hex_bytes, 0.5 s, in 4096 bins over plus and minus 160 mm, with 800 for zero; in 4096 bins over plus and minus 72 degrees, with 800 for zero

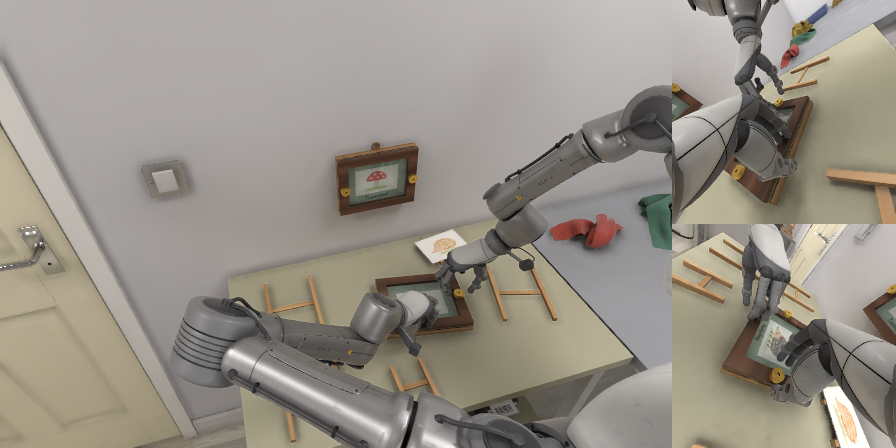R 273 841 730, -3 100 0, -100 -3 7, 39, tips 14 23 134, 26 77 136, 7 78 135, -11 43 71. L 161 858 626, 13 98 15, -67 20 -71, 35, tips 14 -25 134, 26 -76 136, 7 -76 135, -11 -43 71. Base. Camera 898, -3 65 76, 100 4 0

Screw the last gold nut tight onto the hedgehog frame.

7FB7F886B801807735A788078238008007FF8028007EE7FA800800800800800800800800800A8C8008008008008008007FE80E803800800800800800800
